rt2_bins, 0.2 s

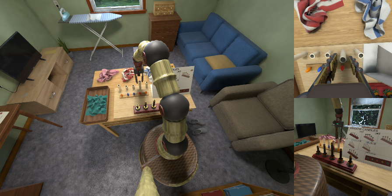R 686 -82 144, 0 1 -100, -34 -94 -1, 41. Camera 40 160 925, 46 -24 -86, -45 -89 0

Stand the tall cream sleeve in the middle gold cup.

0 128 128 113 128 128 128 176
